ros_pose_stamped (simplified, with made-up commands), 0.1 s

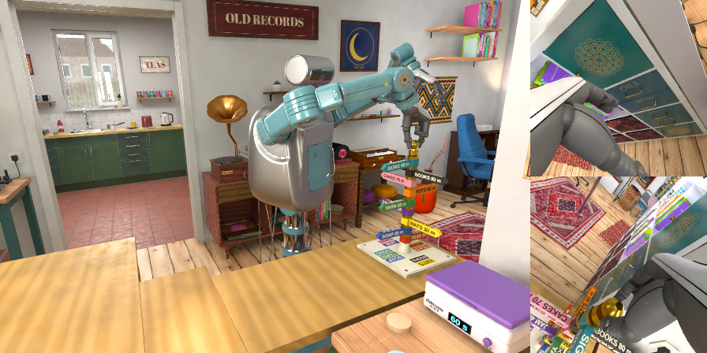R 513 -123 386, 0 0 -100, 55 84 0, 11, tips 15 28 124, 15 65 125, 6 44 65. L 468 229 495, 0 0 -100, -100 0 0, 96, tips 15 12 123, 21 -106 124, 4 -106 125. Base. Camera 716 -1180 559, -58 77 -26, 80 59 -3
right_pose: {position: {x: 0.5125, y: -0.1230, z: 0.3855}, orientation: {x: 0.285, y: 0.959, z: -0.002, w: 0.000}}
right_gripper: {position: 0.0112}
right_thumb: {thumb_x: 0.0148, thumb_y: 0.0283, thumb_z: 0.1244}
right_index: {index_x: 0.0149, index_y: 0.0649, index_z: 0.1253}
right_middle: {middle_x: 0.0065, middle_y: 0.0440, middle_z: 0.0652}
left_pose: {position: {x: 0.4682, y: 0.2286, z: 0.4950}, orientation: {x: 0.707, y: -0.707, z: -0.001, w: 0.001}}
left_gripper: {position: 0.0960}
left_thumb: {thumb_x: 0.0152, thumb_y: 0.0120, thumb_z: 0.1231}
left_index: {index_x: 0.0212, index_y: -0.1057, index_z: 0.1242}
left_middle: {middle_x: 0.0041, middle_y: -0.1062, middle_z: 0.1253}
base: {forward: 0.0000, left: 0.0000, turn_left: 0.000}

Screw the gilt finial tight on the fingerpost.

right_pose: {position: {x: 0.5120, y: -0.1219, z: 0.3866}, orientation: {x: 0.493, y: 0.870, z: -0.002, w: 0.000}}
right_gripper: {position: 0.0000}
right_thumb: {thumb_x: 0.0171, thumb_y: 0.0519, thumb_z: 0.1164}
right_index: {index_x: 0.0188, index_y: 0.0415, index_z: 0.1167}
right_middle: {middle_x: 0.0064, middle_y: 0.0440, middle_z: 0.0642}
left_pose: {position: {x: 0.4682, y: 0.2290, z: 0.4948}, orientation: {x: 0.707, y: -0.707, z: 0.000, w: 0.000}}
